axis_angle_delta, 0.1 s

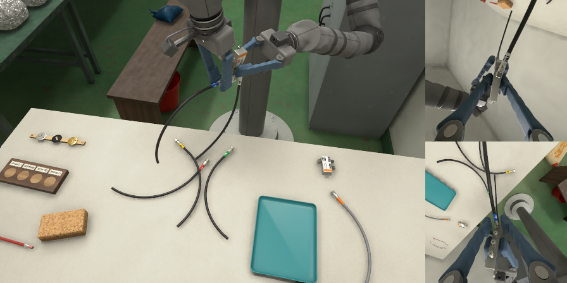R 662 -76 265, -13 11 -99, -65 -76 1, 22. L 633 -42 290, 75 -65 13, 66 72 -23, 16. Camera 1228 13 753, -61 -13 -78, -16 99 -4

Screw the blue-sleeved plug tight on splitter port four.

right position: 0.0 0.0 0.0; rotation: -0.70 -0.23 0.68 0.1
left position: 0.4 0.4 -0.1; rotation: -0.79 0.61 -0.09 9.1; gripper: 0.0
